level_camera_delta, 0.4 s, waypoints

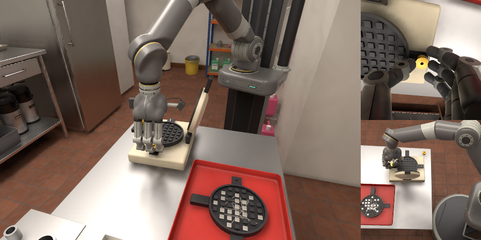R -90 410 546, -1 100 -5, -14 -5 -99, 23, tips 0 -22 175, 30 18 177, 0 24 178, -30 19 177. Base. Camera 497, 0 51 86, 100 0 0

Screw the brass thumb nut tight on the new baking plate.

R503500498499593500485t500504498i500501500m500494498r500499500 B500500500
